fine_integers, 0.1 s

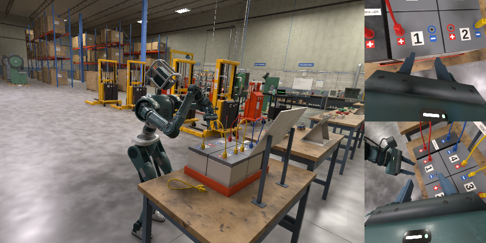R 475 -86 447, 40 60 -69, 83 -56 0, 64. L 486 68 288, 43 -40 -81, -69 -73 -1, 50. Base. Camera 813 -1450 665, -35 91 -22, 92 38 7
47500,-8644,44696,-22949,-12151,-9744,6426,48577,6798,28843,25979,-10395,8422,5018,0,0,0

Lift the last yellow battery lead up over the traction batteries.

45027,-11441,41963,-23453,-11521,-9807,3628,49415,2508,29130,26039,-9843,9018,5101,2,3,0
